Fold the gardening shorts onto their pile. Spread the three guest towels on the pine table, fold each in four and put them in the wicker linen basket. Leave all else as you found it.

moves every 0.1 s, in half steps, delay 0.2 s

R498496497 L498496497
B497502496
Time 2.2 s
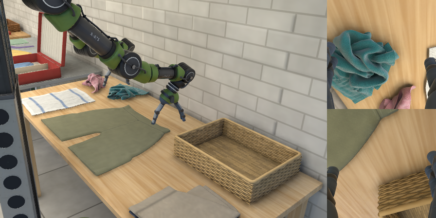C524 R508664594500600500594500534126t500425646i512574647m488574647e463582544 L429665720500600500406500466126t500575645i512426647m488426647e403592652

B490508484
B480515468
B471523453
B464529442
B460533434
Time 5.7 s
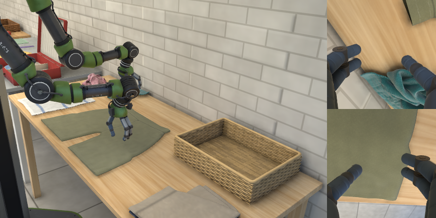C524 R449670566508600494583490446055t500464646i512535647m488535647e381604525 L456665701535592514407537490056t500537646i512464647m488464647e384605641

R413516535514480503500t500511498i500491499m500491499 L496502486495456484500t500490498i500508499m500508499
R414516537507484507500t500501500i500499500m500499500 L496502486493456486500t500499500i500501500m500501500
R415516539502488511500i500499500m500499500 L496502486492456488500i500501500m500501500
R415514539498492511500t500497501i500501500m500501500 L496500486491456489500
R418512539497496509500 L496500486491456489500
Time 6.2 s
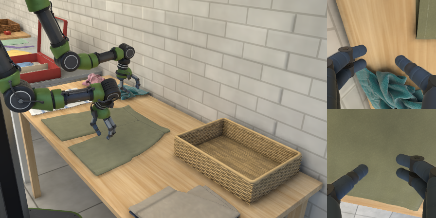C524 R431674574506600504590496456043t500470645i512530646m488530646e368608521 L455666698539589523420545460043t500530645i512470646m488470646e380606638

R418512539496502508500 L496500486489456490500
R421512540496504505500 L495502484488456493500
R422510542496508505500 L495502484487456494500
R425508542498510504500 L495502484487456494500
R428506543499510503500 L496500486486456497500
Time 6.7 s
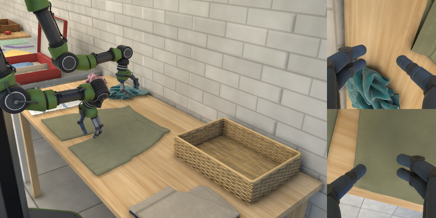C524 R414677582501600500590499456045t500468645i512530646m488530646e362609521 L455667696535589529440545434044t500531645i512470646m488470646e378607637

R429508544499510503500 L496500486484456498500
R430506546499510503500 L497500488483458499500
R433504547499512503500 L496502486481458500500
R434502546499512503500 L496504486481458503500
R434502546499510503500 L496504486482458505500
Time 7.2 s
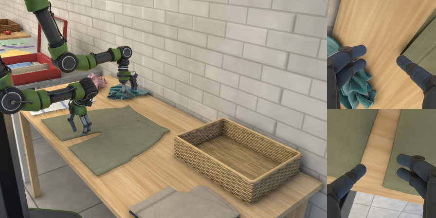C524 R400679592499600499586500449045t500468645i512530646m488530646e358610521 L454668693527592529466537414044t500531645i512470646m488470646e379607637

R434502546499510503500 L497504488480460506500
R436502544498510501500 L497504488479460509500
R437502546498510501500 L497504488478462510500
R437502546498510501500 L494506487476462511500
R437502546501510502500 L494506487476466511500
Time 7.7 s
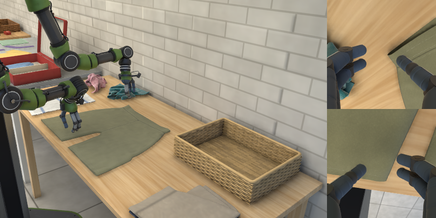C524 R386680602498600497582500442045t500468645i512530646m488530646e355610522 L453670691514597521492522403044t500531645i512470646m488470646e381606640

R439502545501510502500 L494508487477470513500
R441500546501510502500 L494510487479476511500
R441500546500510500500 L496510486482478509500
R441500546500510500500 L493510486486480507500
R443500547500510500500 L493510486490480507500
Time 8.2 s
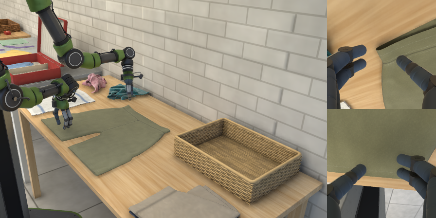C524 R375681612497600497578500437045t500468645i512530646m488530646e354610524 L452673688504600508511508401044t500531645i512470646m488470646e384604643

R443500547502510499500 L493510486492480505500
R444500546502510499500 L493512486495478503500
R446498545503510501500 L493514486497474499500
R448500544503510501500 L492514484499472498500
R452498543503510498500 L492512484499470498500
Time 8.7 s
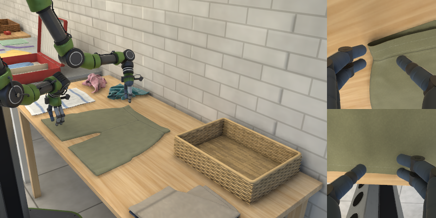C524 R362682623497600497572500431045t500468645i512530646m488530646e353609531 L451676685499600501528501404044t500531645i512470646m488470646e384604644

R455498541503510498500 L493512486499470498500
R460498538503510498500 L494510487501470497500
R463498534503510498500 L492510488501472497500
R466496532505510497500 L493508490499474498500
R470498527505508497500 L493508490498478501500
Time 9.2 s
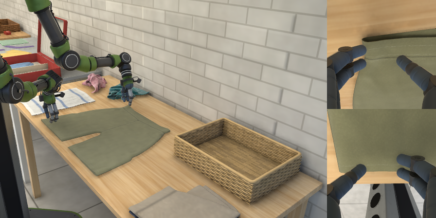C524 R353682632498600499567500426045t500468645i512530646m488530646e352607536 L450680683500600500548500412044t500531645i512470646m488470646e380606640

R475498524503508498500 L495508492498482501500
R475498521502506499500 L497506492500484500500
R478498517 L498506494502486499500
R482500512500504500500 L499504496502488499500
hold
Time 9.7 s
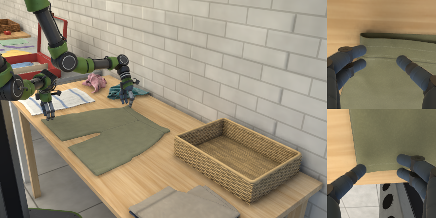C524 R348682637500600501563500422045t500468645i512530646m488530646e350606540 L449682681499600499560500420044t500531645i512470646m488470646e377607638

hold
R497496499500500500500
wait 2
R499498498
hold
L497494499
L496492498
hold
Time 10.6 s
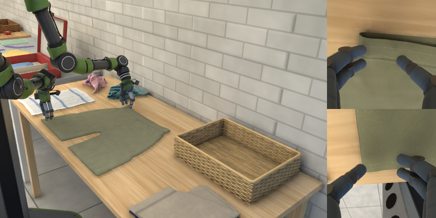C524 R347683638500600500562500422045t500468645i512530646m488530646e350606541 L450682681500600500562500422044t500531645i512470646m488470646e377607637

hold
hold
hold
R499506498 L497504499
R499514498 L496514501
R499522498 L496522501
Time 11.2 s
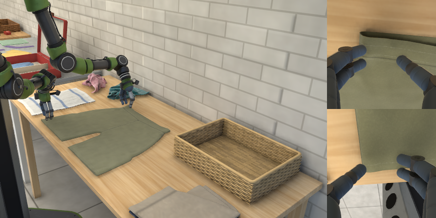C524 R347683638500600500562500422045t500468645i512530646m488530646e350606541 L449682681500600500562500422044t500531645i512470646m488470646e377607637

R499522498 L496524501
R499516498 L497516499
hold
hold
R496498498
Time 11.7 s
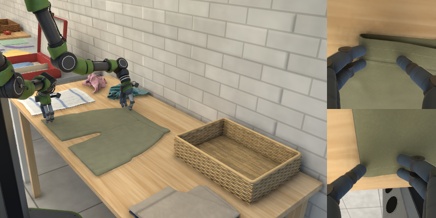C524 R347687638500600500562500422045t500468645i512530646m488530646e350605542 L449687681500600500562500422044t500531645i512470646m488470646e377607638

hold
hold
L497496499
hold
R496494498
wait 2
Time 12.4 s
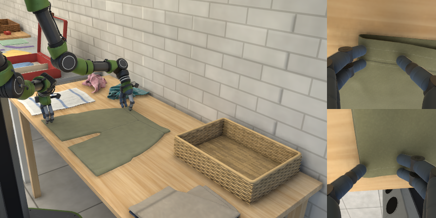C524 R347687638500600500562500422045t500468645i512530646m488530646e350605542 L449687682500600500562500422044t500531645i512470646m488470646e377607638

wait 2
R499498498 L499498498
R499500498 L499500498
R499504498 L499502498
R498504497 L498504497
R498506497 L496504498
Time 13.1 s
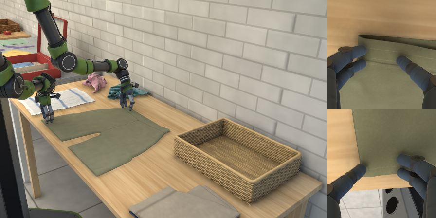C524 R347687638500600500562500422045t500468645i512530646m488530646e350605542 L449687682500600500562500422044t500531645i512470646m488470646e378607638

R499504498 L496502498
R499506498 L497502499
R497504499 L499502498
L499502498
Ri500500501m500500501 Lt500500501i500499500m500499500
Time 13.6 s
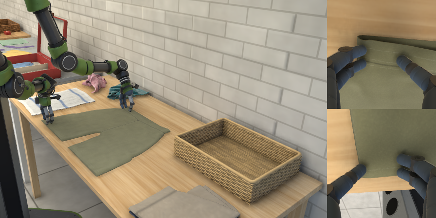C524 R347689638500600500562500422045t500468645i512530646m488530646e350605543 L449689682500600500562500422044t500531645i512470646m488470646e378607638

Rm500500501
Lt500501501
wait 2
Rt500505500i500495500m500495500 Lt500495500i500504500m500504500
hold
Rt500505500i500495500 L497502499t500495500i500504500m500504500
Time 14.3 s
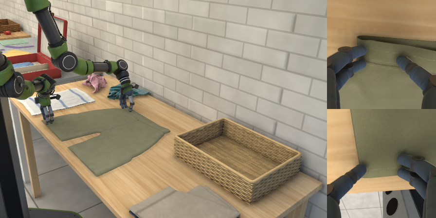C524 R346689638500600500562500422044t500469645i512531647m488531646e350605543 L449689681500600500562500422043t500531646i512470646m488470646e378607639

Rt500505500i500495500m500495500 Lt500494499i500504500m500504500
R498502497t500505500i500495500 Li500504500m500504500
Rt500505500i500495500m500495500 Lt500495500i500504500m500504500
Rt500505500i500495500 Lt500496500i500504500m500504500
Rt500505500i500495500m500496500 Lt500496500i500504500m500504500
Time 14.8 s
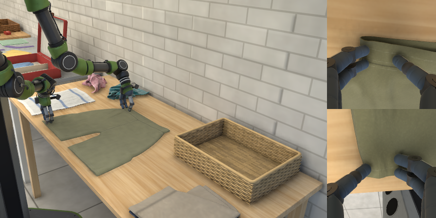C524 R347689638500600500562500422032t500477645i512526647m488526646e350605543 L449689682500600500562500422032t500524645i512475646m488475646e378607639

Rt500505500i500495500m500496500 Lt500495500i500504501m500504501
Rt500505500i500495500m500496500 Lt500495500i500504500m500504500
Rt500505500i500495500m500496500 L499502498t500495500i500504500m500504500
Rt500505500i500495500m500496500 Lt500494500i500505500m500505500
Rt500505500i500495500m500496501 Lt500494500
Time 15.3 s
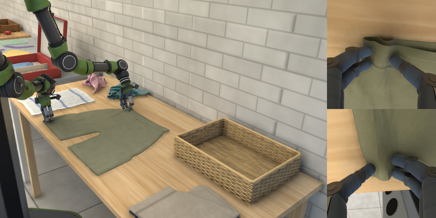C524 R347689638500600500562500422020t500484646i512521647m488521646e350605543 L449689682500600500562500422024t500520646i512480646m488479646e378607639

Rt500505500i500495500m500496501 Lt500494499i500504500m500505500
Rt500505500i500495500m500496500 Lt500494499i500505500m500505500
Rt500505500i500495500m500495500 L497500499t500494500m500505500
Rt500506500i500494500m500495500 Li500504500m500505500
Rt500506500m500495500 L499502498t500495500i500504500m500505500
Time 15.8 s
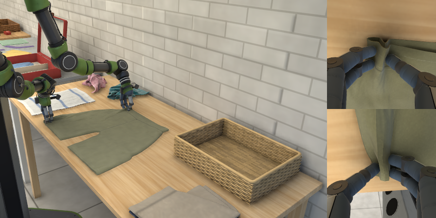C524 R347689638500600500562500422010t500490646i512517647m488517647e350605543 L449689682500600500562500422012t500513646i512485646m488484647e378607639

R498502497t500507499i500494499m500494499 Lt500494499i500505500m500505500
Rt500507497i500494498m500495498 Lt500494499m500505500
Rt500517491i500486495m500486495 L497502499t500499500i500505500m500506500
R496502498t500525484i500479490m500479491 Li500506500m500501500
Rt500525484i500478490m500478491 Lm500501499
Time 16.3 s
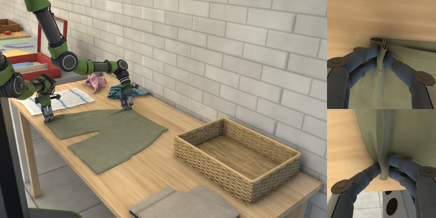C524 R347689638500600500562500422001t500496645i512514647m488515646e350605543 L449688682500600500562500422005t500510646i512489647m488487647e378607639

L498502497i500507499
R497502499t500523485m500479491 Lt500492497i500506498m500506498
Lt500482491i500513494m500514495
Lt500474485i500520490m500521491
R498502497 L499500498t500472483i500522488m500522489
L499500498t500473484m500521490
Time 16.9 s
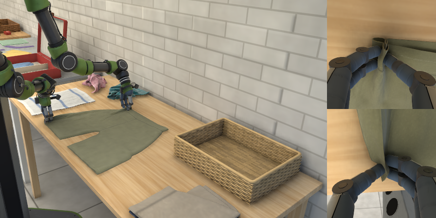C524 R347689638500600500562500422000t500498644i512513646m488513646e350605543 L449688682500600500562500422002t500509646i512491647m488489646e378607638

L499502498t500474484
hold
hold
hold
hold
R498504497
hold
hold
R498502497
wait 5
R498504497
L499502498
hold
hold
R501496494 L499498498
R503490491 L501494497498500501500
R506482487502500499500 L502490496497500502500
R508476483503500498500 L504484495495502503500
R510470482505500497500 L504480492495502503500
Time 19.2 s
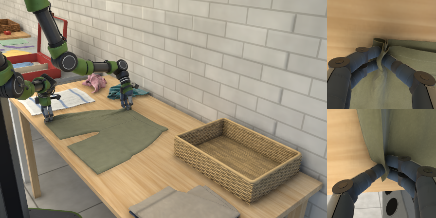C524 R347688638500600500562500422000t500498644i512513646m488512646e350606541 L449688681499600500562500422000t500508645i512491647m488490646e378607639

R511466481504500495500 L504476492496502505500
R513464480504502495500 L504474492
R513462477 L506472491498500504500
R517460475503500498500 L507472488497500502500
R520456472503500498500 L508472487495500503500
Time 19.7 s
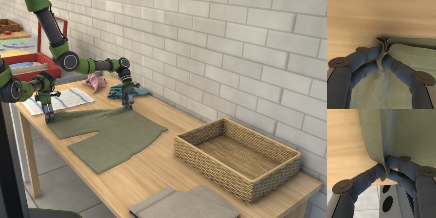C524 R349683635502600503562501422000t500498644i512513646m488512646e350607535 L450685680496600497561500421000t500508645i512491647m488491646e379606639

R522456469502500496500 L508470487
R523454466 L510470486
R526454464 L511468483
R529452460 L511468481
R530452459 L513468480
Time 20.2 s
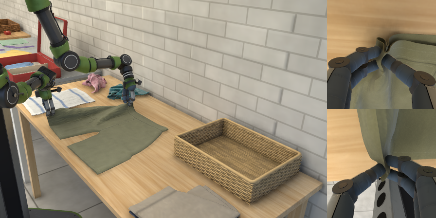C524 R355673628504600505562501421000t500498644i512513646m488512646e350610526 L452679678494600495561499421000t500508645i512491647m488491646e380606639

R533452455 L515468478
R535452455498500501500 L516468477502500499500
R538454451 L516466477
R538456451497500502500 L517468475502500496500
R538458449497500502500 L519470474504500495500
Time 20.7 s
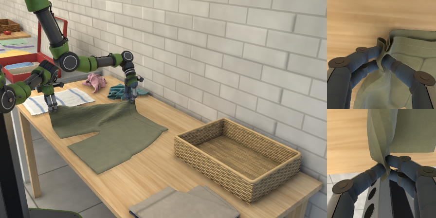C524 R362664619504600505562501421000t500498644i512513646m488512646e350611519 L456673674495600495562499421000t500508645i512491647m488491646e380607637

R538462449495500503500 L519474474504498495500
R540466448495498503500 L519478471505498497500
R540470448 L519480471505498497500t500475485
R541474447498498504500 L521482470506498498500
R541476447498500504500 L524484467507498500500
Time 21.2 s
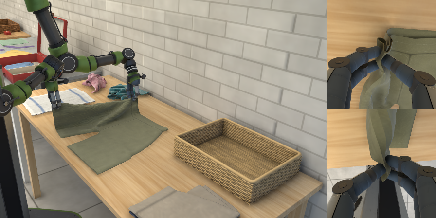C524 R370656609501600502562501422000t500498644i512513646m488512646e349611514 L460668668497600498562500422000t500508644i512491647m488491646e379607634

R542476444498500504500 L525486465507500500500
R544478443499500503500 L525486465508500502500
R544478443501500504500 L526486464508500502500
R545482442502500503500 L526486464509500503500
R545484442502500503500 L528488462508500504500
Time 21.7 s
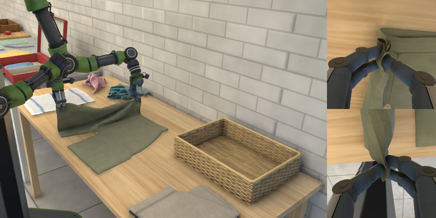C524 R379652599499600502562502422000t500498644i512513646m488512646e348611511 L465666662497600503563504422000t500508644i512491647m488491646e380608632

R545486442504500502500 L528490462508502504500
R544490443504500502500 L526492464508502504500
R544494443504500502500 L525496465508500504500
R544496443 L527496465508500504500
R545500442503500501500 L527498465506500506500
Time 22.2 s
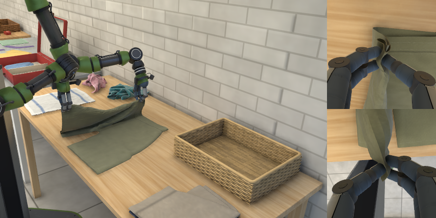C524 R390649586496600504562506422000t500498644i512513646m488512646e345611507 L471665654493599509562512422000t500508644i512491647m488491646e384607630

R545504442503500501500 L527500465506500506500
R545510442504500499500 L525502465506498506500
R545512442504500499500 L525502465507500503500
R544514440504502499500 L525504465505500504500
R545516442503504498500 L526506466505500504500
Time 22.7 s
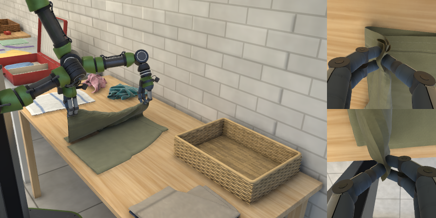C524 R400650574495600507562509422000t500498644i512513646m488512646e344611507 L477665647489598514562518423000t500508644i512491647m488491646e390605628

R544520443505506497500 L527508468505500504500
R542522444506506494500 L524510467505500504500
R540522445506506494500 L522510469504500502500
R539524446506506494500 L522510471504500502500
R538524449504508495500 L520510472505500504500
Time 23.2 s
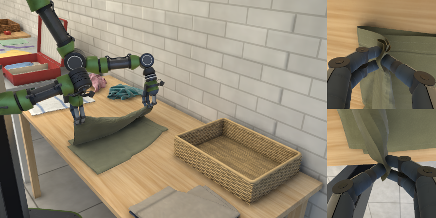C524 R410654562497599512560512421000t500499643i512513646m488512646e343611508 L483668640486597518561523424000t500507644i512491647m488491646e396603627

R538526451504508495500 L520510472505500504500
R536528453504506495500 L519512474505500504500
R534532454502504496500 L520514475505500504500
R534534456502504499500 L518518476505500504500
R532538458502504499500 L516520477505500504500
